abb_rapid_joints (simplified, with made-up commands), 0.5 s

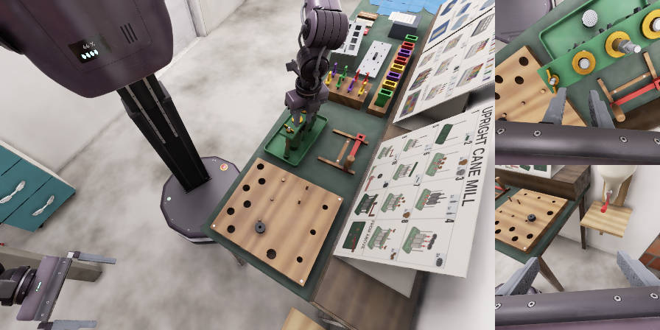R joints 49 86 -88 106 -10 23 55, 462 -283 213, 47 67 -57, 82 -57 0, 110. L joints 44 89 -68 119 -69 -12 -74, 323 384 184, 0 0 -100, 20 98 0, 31. Torso joints 831. Base. Camera 680 18 766, -47 20 -86, 53 84 -9
T_ROB_R: MoveAbsJ [49.2,86.5,-87.9,105.8,-9.7,23.2,54.6], v10, fine, tool0;
T_ROB_R: g_MoveTo 110.0;
T_ROB_L: MoveAbsJ [44.2,88.8,-68.5,119.1,-68.6,-12.2,-73.7], v10, fine, tool0;
T_ROB_L: g_MoveTo 31.1;
Set_torso [831.2];
Set_base [0.0,0.0,0.0];

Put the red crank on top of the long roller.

T_ROB_L: MoveAbsJ [42.5,87.2,-68.7,110.4,-65.7,-11.0,-59.4], v100, fine, tool0;
Set_base [0.1,0.1,0.0];
